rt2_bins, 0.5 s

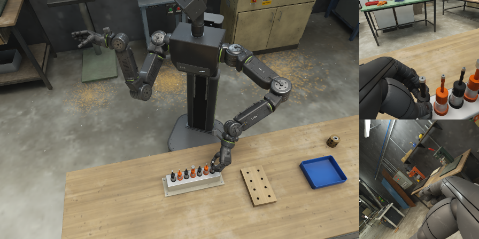R 388 -486 519, 75 -66 1, -66 -75 5, 81, tips 13 -10 103, 18 89 104, 3 90 105, -11 90 102, -24 88 86. L 618 256 132, 28 -48 -83, -86 -51 1, 12, tips 13 -26 104, 21 -50 105, 5 -51 105, -9 -35 47, -18 -35 43. Base. Camera 1183 329 1209, -57 -23 -79, -33 94 -4

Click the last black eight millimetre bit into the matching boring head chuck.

0 128 128 128 128 128 128 0 128 128 128 128 128 128 128 128 128 128 128 128 128 128 128 127 127 116 128 128 128 255 130 121 124 127 133 126 128 132 126 128 128 128 128 128 128 128 128 128
